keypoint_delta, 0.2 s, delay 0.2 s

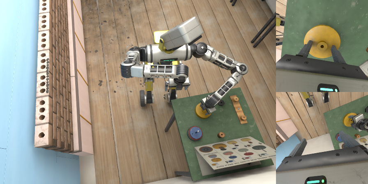R 198 1043 455, 0 100 0, 100 0 6, 110. L 458 1356 415, 0 100 0, 42 0 -91, 64. Base. Camera 1401, -3 92 38, 100 3 0

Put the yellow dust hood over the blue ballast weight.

L500500500473500559527500442 B500500500
